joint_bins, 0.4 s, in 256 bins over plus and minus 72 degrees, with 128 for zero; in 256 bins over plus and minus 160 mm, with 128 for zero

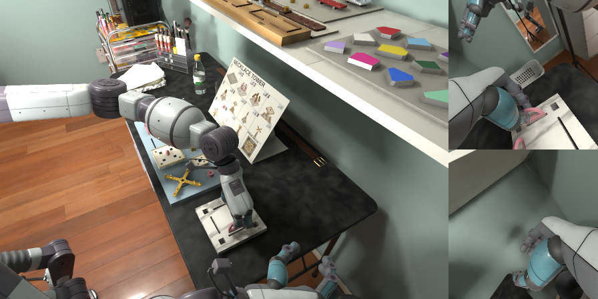R joints 39 21 46 121 33 -66 67, 648 -641 997, 90 31 -30, 32 -95 0, 45, tips 21 26 153, 30 91 154, 6 91 154. L joints 108 -6 -85 70 89 -56 -32, 665 -405 825, 8 -2 -100, 20 98 -1, 0, tips 22 -47 153, 34 -67 155, 9 -68 154. Torso joints 360. Base. Camera 372 -719 1540, 44 57 -70, 78 -63 -2

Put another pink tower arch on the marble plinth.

128 128 128 128 128 128 128 96 128 128 128 128 128 128 128 128 128 127 130 127 132 123 133 134 0 128 128 128 128 128 128 128 128 128 128 128 128 128
